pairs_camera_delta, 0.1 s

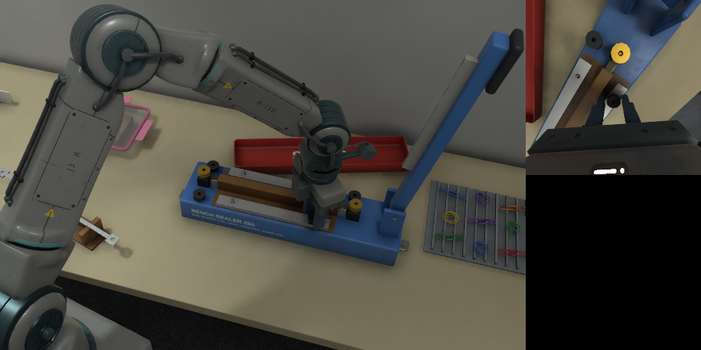R 95 74 1098, -1 66 75, 41 68 -60, 30. Base. Camera 951, 2 -66 -75

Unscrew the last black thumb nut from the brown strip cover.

position x=+0 y=+0 z=+0 grip=-28 | base forward=+0 left=+0 turn_left=+0.0
